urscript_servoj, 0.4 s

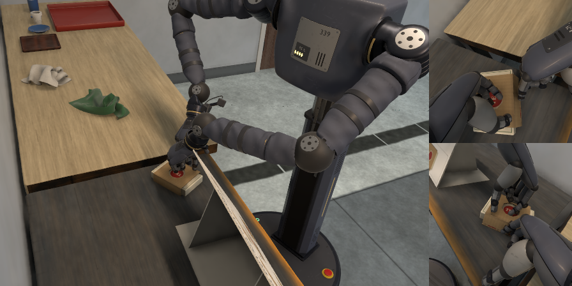R joints 33 74 -98 120 -25 -26 113, 306 -229 804, -6 33 -94, 98 19 0, 62, tips 15 -8 124, 15 95 127, 6 44 74, -10 40 66, -22 39 60. L joints 54 -3 -93 75 53 -55 34, 383 -191 828, -31 6 -95, -57 79 23, 18, tips 15 -24 125, 14 -70 125, 6 -44 74, -10 -40 66, -22 -39 60. Torso joints 788. Camera 1034 526 1639, -59 -55 -59, -72 69 7
servoj([0.5738, 1.2868, -1.7086, 2.0903, -0.4308, -0.4452, 1.9783]) # right
rq_move(90) # right
set_thumb([0.015, -0.008, 0.124]) # right
set_index([0.015, 0.095, 0.127]) # right
set_middle([0.006, 0.044, 0.074]) # right
set_ring([-0.010, 0.040, 0.066]) # right
set_little([-0.022, 0.039, 0.060]) # right
servoj([0.9499, -0.0537, -1.6253, 1.3058, 0.9299, -0.9524, 0.5971]) # left
rq_move(207) # left
set_thumb([0.015, -0.024, 0.125]) # left
set_index([0.014, -0.070, 0.125]) # left
set_middle([0.006, -0.044, 0.074]) # left
set_ring([-0.010, -0.040, 0.066]) # left
set_little([-0.022, -0.039, 0.060]) # left
set_torso([0.788])

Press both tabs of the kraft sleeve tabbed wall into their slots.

servoj([0.5631, 1.2865, -1.6987, 2.0868, -0.4496, -0.4446, 1.9952]) # right
rq_move(66) # right
set_thumb([0.015, -0.012, 0.123]) # right
set_index([0.016, 0.105, 0.124]) # right
set_little([-0.021, 0.039, 0.060]) # right
servoj([0.9315, -0.0471, -1.6367, 1.3022, 0.9190, -0.9444, 0.6038]) # left
rq_move(202) # left
set_index([0.015, -0.073, 0.126]) # left
set_little([-0.021, -0.039, 0.060]) # left
set_torso([0.787])
